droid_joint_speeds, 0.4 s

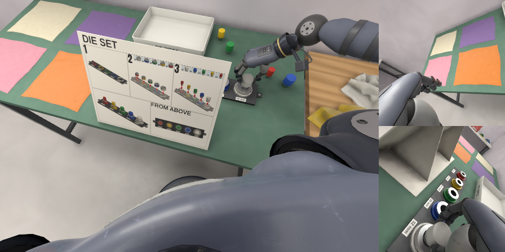R joints 53 87 -73 108 114 -46 -56, 421 -363 77, 0 0 -100, 48 88 0, 34, tips 15 22 124, 24 71 125, 6 71 125, -10 43 56, -22 42 51. L joints 32 79 3 113 79 -93 22, 455 435 333, 0 0 -100, -100 0 0, 96, tips 15 12 123, 21 -106 124, 4 -106 125, -13 -107 122, -28 -104 102. Torso joints 737. Base. Head -20 66. Camera 107 -21 575, 38 -14 -91, -34 -94 0

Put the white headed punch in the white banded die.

[-0.04, -0.03, -0.03, -0.03, -0.01, 0.06, -0.04, 0.79, 0.000, 0.000, 0.000, 0.000, 0.000, 0.000, 0.000, 0.000, 0.000, 0.000, 0.000, 0.000, 0.000, 0.000, 0.000, 0.00, 0.00, 0.00, 0.00, 0.00, 0.00, 0.00, 0.00, 0.000, 0.000, 0.000, 0.000, 0.000, 0.000, 0.000, 0.000, 0.000, 0.000, 0.000, 0.000, 0.000, 0.000, 0.000, 0.000, 0.000, 0.000, 0.000, 0.00, 0.00]
